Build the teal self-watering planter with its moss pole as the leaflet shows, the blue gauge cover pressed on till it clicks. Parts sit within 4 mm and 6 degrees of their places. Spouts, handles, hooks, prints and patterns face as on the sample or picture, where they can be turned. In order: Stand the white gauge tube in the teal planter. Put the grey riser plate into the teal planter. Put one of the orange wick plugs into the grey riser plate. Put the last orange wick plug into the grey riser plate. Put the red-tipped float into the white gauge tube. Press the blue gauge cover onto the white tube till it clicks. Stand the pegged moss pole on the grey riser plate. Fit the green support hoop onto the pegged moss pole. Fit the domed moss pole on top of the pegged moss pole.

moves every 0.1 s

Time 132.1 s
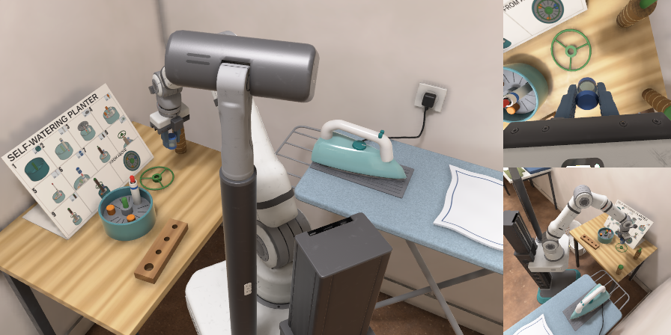C542 R434735540491599510574500567030e481623468

R472473463503496503500
R471482463503495503500
R471495462503495503500
R471506462503496503500
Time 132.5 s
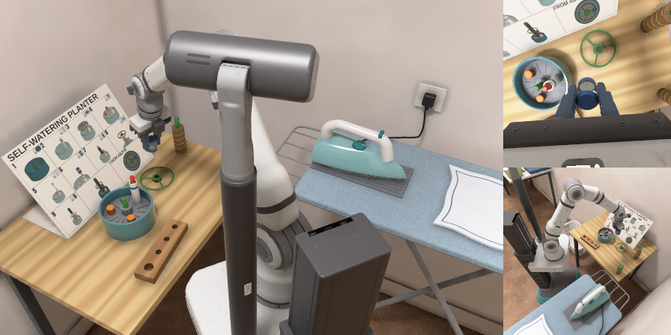C542 R421726523486598514569500573030e480617456

R471516462503496503500
R473519464502496503500
R480517472501497503500
R487511482501498502500
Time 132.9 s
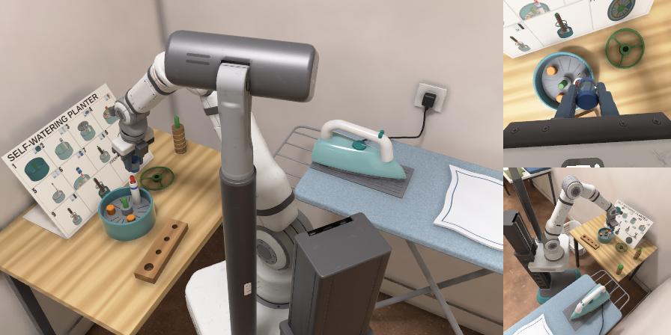C542 R411732510482597516565500576030e476617452

R494505492
R498502497
hold
hold
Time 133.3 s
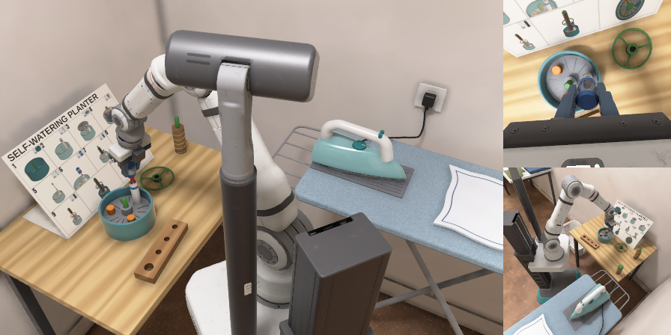C542 R409734507480597517564500576030e475617451

R500504500
R500508500
R500510500499500499500
R501509499
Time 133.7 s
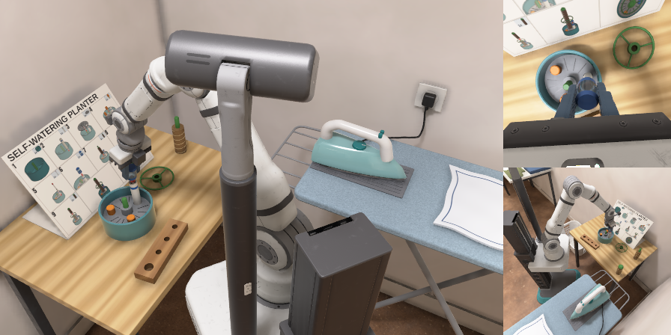C542 R408737507481597516564500576030e473618452

R501509498
R502509498
R502507498
R502505499
